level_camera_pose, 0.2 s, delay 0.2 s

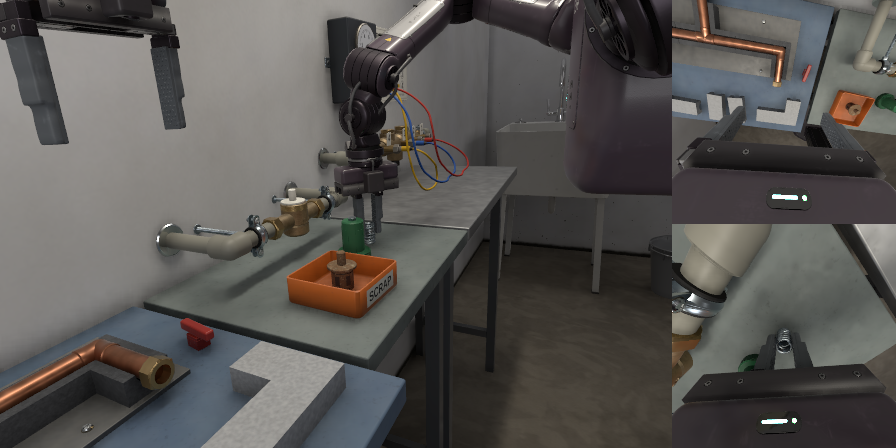R 46 245 786, 1 100 1, 94 -1 33, 22. L -187 8 379, 0 100 0, 43 0 90, 110. Base. Camera 278, -2 28 96, 100 7 0
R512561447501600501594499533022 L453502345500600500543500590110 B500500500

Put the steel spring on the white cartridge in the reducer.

R512551446501600501594499533000
